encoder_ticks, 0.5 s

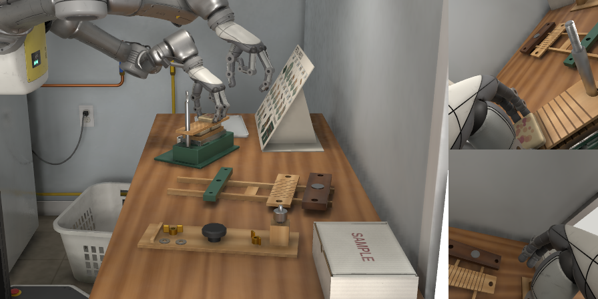R joints 91 69 -86 111 63 -81 97, 703 -297 301, 0 0 -100, 86 -51 0, 66, tips 12 10 134, 26 92 136, 7 92 135, -11 44 71. L joints 43 40 -50 122 36 -79 43, 599 84 119, 0 0 -100, -86 51 0, 46, tips 13 -19 134, 26 -81 135, 6 -81 135, -11 -47 60. Torso joints 731. Base. Camera 644 -1862 639, 0 95 -31, 100 0 0
3079,2830,1065,3314,2762,1128,3148,66,12,10,134,26,92,136,7,92,135,-11,44,71,2535,2507,1479,3433,2462,1151,2543,46,13,-19,134,26,-81,135,6,-81,135,-11,-47,60,731,0,0,2048

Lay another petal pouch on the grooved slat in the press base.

3079,2830,1065,3314,2762,1128,3148,66,12,10,134,26,92,136,7,92,135,-11,44,71,2539,2509,1482,3437,2469,1146,2544,49,13,-17,134,26,-82,135,7,-82,135,-11,-46,60,731,0,0,2048
